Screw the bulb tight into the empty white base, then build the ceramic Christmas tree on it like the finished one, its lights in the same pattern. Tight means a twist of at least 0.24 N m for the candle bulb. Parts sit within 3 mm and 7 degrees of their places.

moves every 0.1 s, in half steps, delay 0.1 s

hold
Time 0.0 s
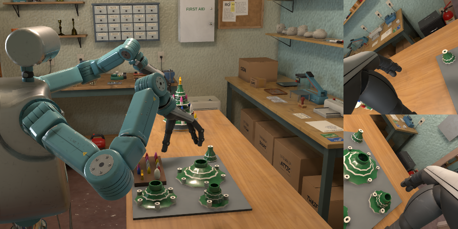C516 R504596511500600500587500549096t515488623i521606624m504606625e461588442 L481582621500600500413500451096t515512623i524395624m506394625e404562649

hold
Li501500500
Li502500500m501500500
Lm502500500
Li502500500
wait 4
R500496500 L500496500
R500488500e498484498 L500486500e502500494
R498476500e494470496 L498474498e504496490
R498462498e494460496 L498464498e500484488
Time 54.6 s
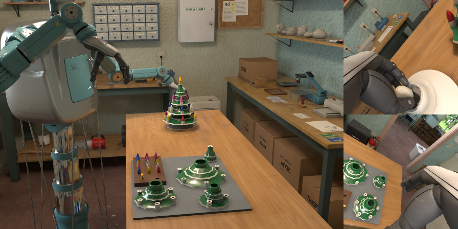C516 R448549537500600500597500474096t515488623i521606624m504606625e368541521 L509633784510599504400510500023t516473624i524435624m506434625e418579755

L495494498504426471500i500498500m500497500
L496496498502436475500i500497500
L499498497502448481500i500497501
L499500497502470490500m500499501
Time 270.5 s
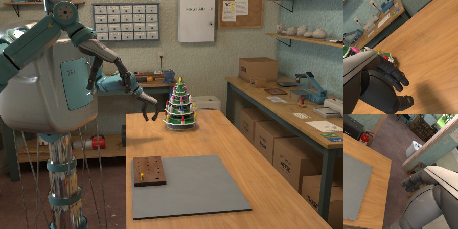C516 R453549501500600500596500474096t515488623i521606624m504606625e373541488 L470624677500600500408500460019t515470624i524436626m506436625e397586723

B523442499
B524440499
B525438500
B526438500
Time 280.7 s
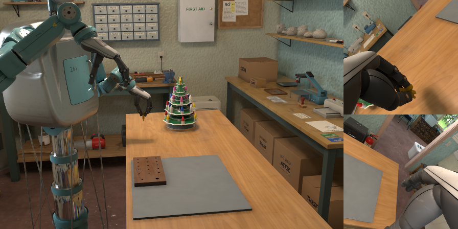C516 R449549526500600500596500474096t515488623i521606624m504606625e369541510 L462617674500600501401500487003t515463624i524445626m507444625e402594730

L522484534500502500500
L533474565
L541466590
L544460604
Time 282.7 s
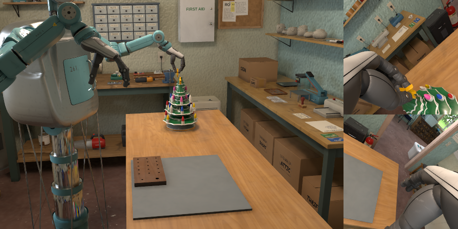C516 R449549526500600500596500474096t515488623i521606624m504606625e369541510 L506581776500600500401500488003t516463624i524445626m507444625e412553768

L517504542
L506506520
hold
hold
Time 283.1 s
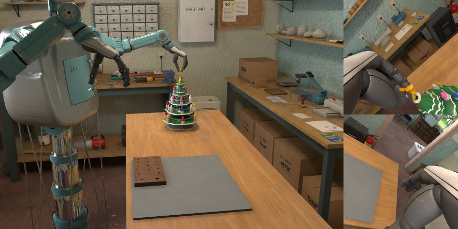C516 R449549526500600500596500474096t515488623i521606624m504606625e369541510 L509581784500600500401500488003t516463624i524445626m507444625e417547768

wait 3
L501502498
L502502496
hold
hold
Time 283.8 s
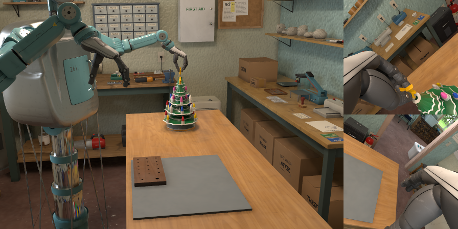C516 R449549526500600500596500474096t515488623i521606624m504606625e369541510 L509581784500600500401500487003t516463624i524445626m507444625e416547768

hold
L499500502499500497500
L498504504496498494500
L498508504494496493500t502488495m499505498
L499510502497498497500
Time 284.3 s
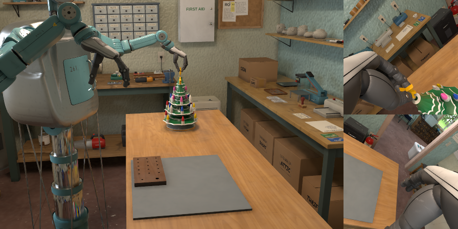C516 R449549526500600500596500474096t515488623i521606624m504606625e369541510 L509581784502600499401502487003t516463624i524445626m507444625e416549768

L500510500
L500510500
L500510500
L500510500
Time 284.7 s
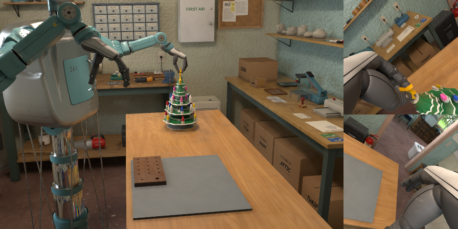C516 R449549526500600500596500474096t515488623i521606624m504606625e369541510 L509583784504600498401503486003t516463624i524445626m507444625e415551768

L500508500
L500508500
L500508500
hold
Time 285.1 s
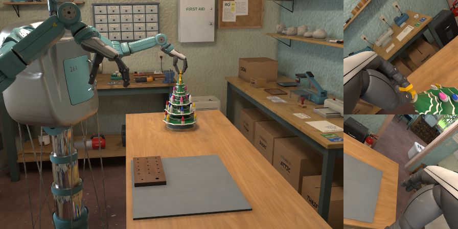C516 R449549526500600500596500474096t515488623i521606624m504606625e369541510 L509585784504600498401503486003t516463624i524445626m507444625e415551767

hold
hold
Lt501494498i499504498m500502499
Lt499500500i500501500m500501500
Lt500501500i500499500m500499500
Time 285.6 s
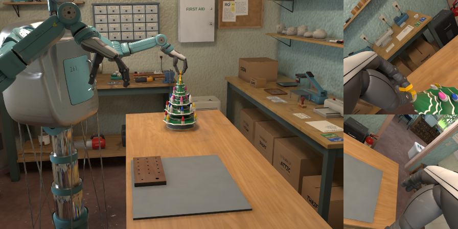C516 R449549526500600500596500474096t515488623i521606624m504606625e369541510 L509586784504600498401503486004t516463624i524445626m507444625e415552767

Lt500501500i500498500m500498500
Lt500502500i500497500m500497500
Lt500502500i500497500m500497500
Lt500505500i500493500m500494500
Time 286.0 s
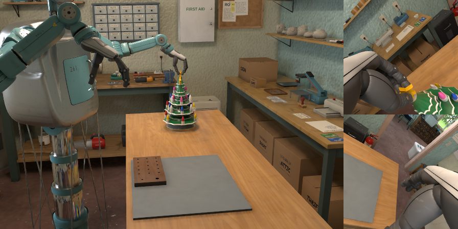C516 R449549526500600500596500474096t515488623i521606624m504606625e369541510 L509586784504600498401503486009t516466624i524442626m507442625e415552767

Lt500504500
Lt500502500i500496500m500497500
hold
L500484500
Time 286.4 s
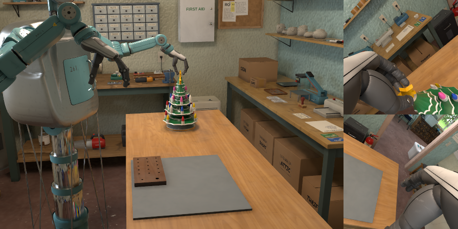C516 R449549526500600500596500474096t515488623i521606624m504606625e369541510 L509586784504600498401503486018t515469624i524436626m507437625e415552767

L500454500
L496436500t500506501i500495500m500494500
L490438498t500511501i500489500m500489500
L472456494t500513500i500488499m500487500
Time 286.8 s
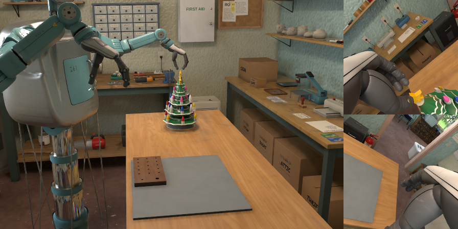C516 R449549526500600500596500474096t515488623i521606624m504606625e369541510 L509576784504600498401503486023t515472624i524434626m507434625e415549768

L447476488
L424492484i500496500
L409498484
L401500483
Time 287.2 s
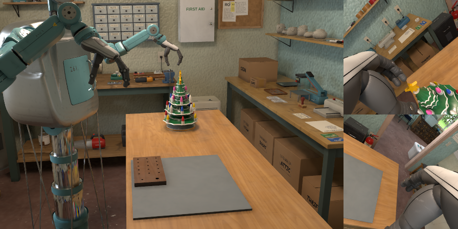C516 R449549526500600500596500474096t515488623i521606624m504606625e369541510 L496571781504600498401504486044t515483624i524424625m507423625e409554768

L399502482
L411502483e442538483
L429500487
L454500491
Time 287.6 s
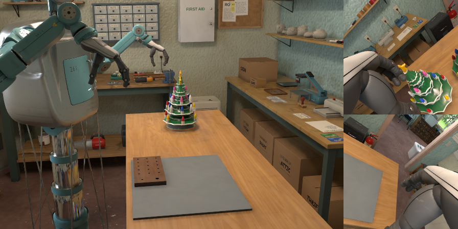C516 R449549526500600500596500474096t515488623i521606624m504606625e369541510 L477571778504600498401504486045t515483624i524423626m507423625e396566764

L480502496
L496502498
hold
hold
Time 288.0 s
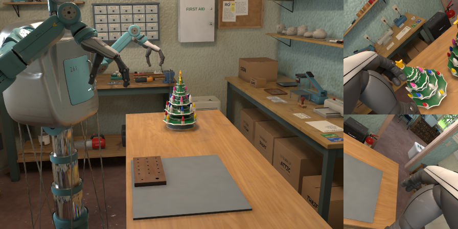C516 R449549526500600500596500474096t515488623i521606624m504606625e369541510 L472572777504600498401503486045t515483624i524423626m507423625e392568762

hold
hold
hold
hold
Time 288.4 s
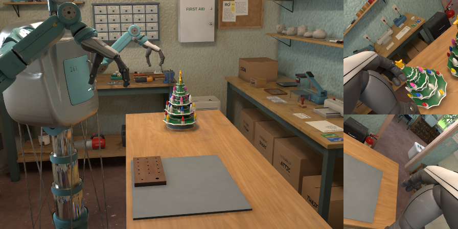C516 R449549526500600500596500474096t515488623i521606624m504606625e369541510 L472572777504600498401503486045t515483624i524423626m507423625e392568762

hold
hold
hold
hold
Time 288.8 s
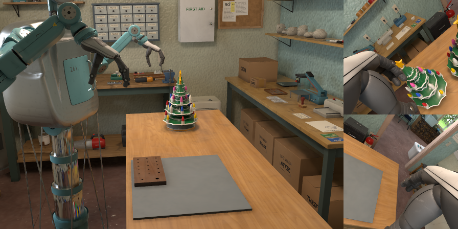C516 R449549526500600500596500474096t515488623i521606624m504606625e369541510 L473572777504600498401503486045t515483624i524423626m507423625e392568762

done
